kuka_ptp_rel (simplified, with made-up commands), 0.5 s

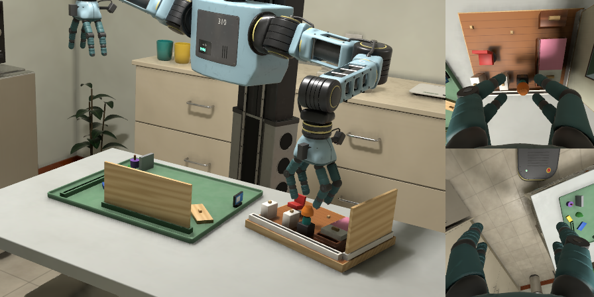R joints 119 51 -99 107 -68 98 146, 432 -195 295, 0 0 -100, 0 100 0, 112, tips 19 -66 131, 19 66 131, -19 66 131, -19 -66 131. L joints 111 101 -115 86 -94 88 79, 326 614 104, -4 0 -100, -6 100 0, 43, tips 19 30 131, 19 -29 131, -19 -30 131, -19 30 131. Torso joints 705. Base. Camera 1240 1401 577, -61 -73 -31, -78 63 6

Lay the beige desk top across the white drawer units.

R: PTP_REL {A1 0.03, A2 -0.03, A3 0.01, A4 0.05, A5 0.02, A6 0.01, A7 0.08}
L: PTP_REL {A1 -4.70, A2 -8.42, A3 1.47, A4 11.01, A5 1.83, A6 -3.84, A7 -31.70}
L: GRIP(43.2)
